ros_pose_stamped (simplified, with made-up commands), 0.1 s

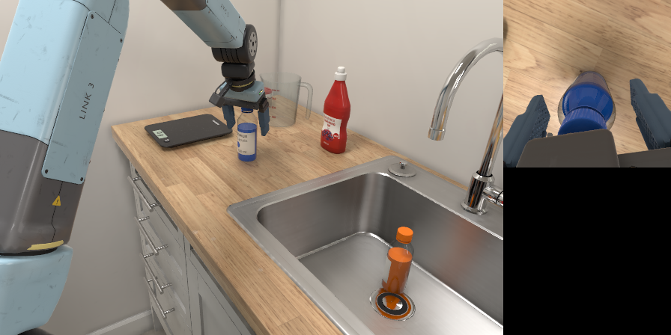R 250 741 262, 6 29 -96, 98 -20 0, 84. Camera 498 -198 659, -22 86 -47, 97 25 1
pose: {position: {x: 0.2503, y: 0.7405, z: 0.2618}, orientation: {x: -0.767, y: -0.624, z: -0.113, w: 0.094}}
gripper: {position: 0.0838}

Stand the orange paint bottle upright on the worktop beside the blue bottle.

pose: {position: {x: 0.2502, y: 0.7385, z: 0.2706}, orientation: {x: -0.767, y: -0.624, z: -0.114, w: 0.094}}
